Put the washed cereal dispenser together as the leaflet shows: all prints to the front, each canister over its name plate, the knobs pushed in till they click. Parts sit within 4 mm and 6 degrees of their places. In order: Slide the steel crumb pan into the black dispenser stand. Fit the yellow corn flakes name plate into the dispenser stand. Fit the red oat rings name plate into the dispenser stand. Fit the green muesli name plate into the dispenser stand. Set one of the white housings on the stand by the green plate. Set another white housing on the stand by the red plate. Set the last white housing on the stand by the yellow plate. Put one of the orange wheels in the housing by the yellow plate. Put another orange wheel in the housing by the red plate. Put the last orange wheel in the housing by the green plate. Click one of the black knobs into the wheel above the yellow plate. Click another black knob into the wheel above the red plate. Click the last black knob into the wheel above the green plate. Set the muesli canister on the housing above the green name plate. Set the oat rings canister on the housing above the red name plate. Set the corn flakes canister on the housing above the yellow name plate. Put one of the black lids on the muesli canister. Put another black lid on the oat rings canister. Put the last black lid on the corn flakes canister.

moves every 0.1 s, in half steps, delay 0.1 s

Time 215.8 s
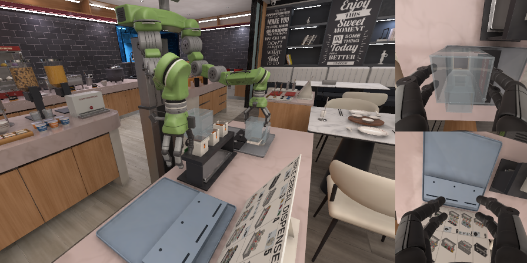C523 R485570373500600500532500595058t519463646i518537647m482537646r482463647e461512448 L582584491501600500416501554091t518554647i518448647m482447647r482554647e532523550

L443422444i500526499m500526499r500470498
L436428444t500485500i500527498m500528498r500468497
L428434451t500484500i500528498m500529498r500467497
L421434458
L415438467
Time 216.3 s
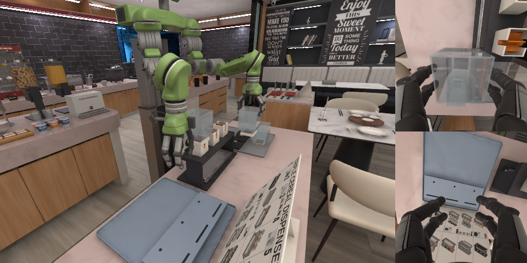C523 R485570373500600500532500595058t519463646i518537647m482537646r482463647e461512448 L567567477501600501416500554091t518554647i518448647m482447647r482553647e526513543

L412440473
L409442480e460470485
L407446484e461476487
Re502502496 L403448486e459470491
L403454489
